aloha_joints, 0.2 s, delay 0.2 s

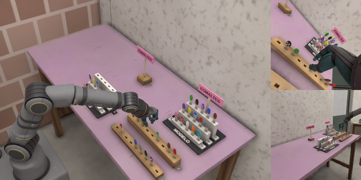R joints 43 19 20 94 15 35 -35, 536 -172 120, 0 -1 -100, 100 -1 0, 7, tips 12 25 105, 13 53 105, 5 37 62. Torso joints 453. Base. Camera -12 -828 1046, 44 61 -66, 81 -58 0
[0.750, 0.326, 0.349, 1.644, 0.256, 0.609, -0.608, 0.09, 0.012, 0.025, 0.105, 0.013, 0.053, 0.105, 0.005, 0.037, 0.062, 0.453, 0.000, 0.000, 0.000]

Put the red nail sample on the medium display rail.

[0.881, 0.612, 0.329, 1.241, 0.261, 0.800, -0.791, 0.10, 0.012, 0.025, 0.105, 0.013, 0.053, 0.105, 0.005, 0.037, 0.062, 0.453, 0.000, 0.000, 0.000]
